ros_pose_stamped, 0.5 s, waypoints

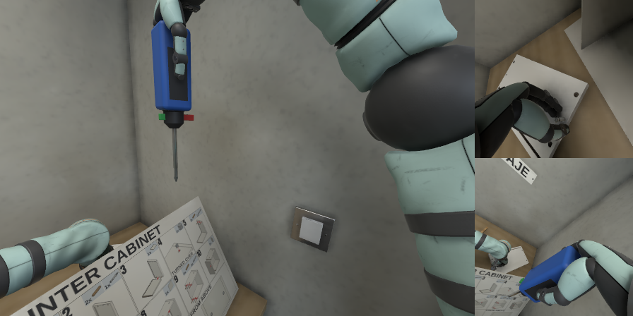R 460 -87 561, 0 0 -100, 99 17 0, 37, tips 11 14 104, 18 64 105, 4 63 106. L 616 41 33, -29 17 -94, -81 48 34, 21, tips 13 -22 104, 20 -55 105, 6 -56 105. Base. Head -28 7. Camera 163 -43 515, 85 -46 -25, -46 -89 7
right_pose: {position: {x: 0.4605, y: -0.0867, z: 0.5609}, orientation: {x: 0.644, y: 0.765, z: 0.001, w: 0.001}}
right_gripper: {position: 0.0372}
right_thumb: {thumb_x: 0.0107, thumb_y: 0.0137, thumb_z: 0.1043}
right_index: {index_x: 0.0176, index_y: 0.0637, index_z: 0.1052}
right_middle: {middle_x: 0.0038, middle_y: 0.0634, middle_z: 0.1062}
left_pose: {position: {x: 0.6162, y: 0.0414, z: 0.0330}, orientation: {x: 0.486, y: -0.857, z: -0.149, w: 0.086}}
left_gripper: {position: 0.0207}
left_thumb: {thumb_x: 0.0128, thumb_y: -0.0223, thumb_z: 0.1044}
left_index: {index_x: 0.0202, index_y: -0.0550, index_z: 0.1053}
left_middle: {middle_x: 0.0056, middle_y: -0.0563, middle_z: 0.1052}
base: {forward: 0.0000, left: 0.0000, turn_left: 0.000}
head: {pan: -0.481, tilt: 0.114}

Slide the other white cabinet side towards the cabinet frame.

right_pose: {position: {x: 0.4599, y: -0.0866, z: 0.5620}, orientation: {x: 0.644, y: 0.765, z: 0.001, w: 0.002}}
right_gripper: {position: 0.0223}
right_thumb: {thumb_x: 0.0110, thumb_y: 0.0297, thumb_z: 0.1013}
right_index: {index_x: 0.0175, index_y: 0.0584, index_z: 0.1046}
right_middle: {middle_x: 0.0035, middle_y: 0.0514, middle_z: 0.1024}
left_pose: {position: {x: 0.6156, y: 0.0416, z: 0.0324}, orientation: {x: 0.486, y: -0.857, z: -0.150, w: 0.086}}
left_gripper: {position: 0.0038}
left_thumb: {thumb_x: 0.0129, thumb_y: -0.0307, thumb_z: 0.1045}
left_index: {index_x: 0.0201, index_y: -0.0455, index_z: 0.1054}
left_middle: {middle_x: 0.0056, middle_y: -0.0467, middle_z: 0.1053}
base: {forward: 0.0001, left: -0.0001, turn_left: 0.000}
head: {pan: -0.479, tilt: 0.114}
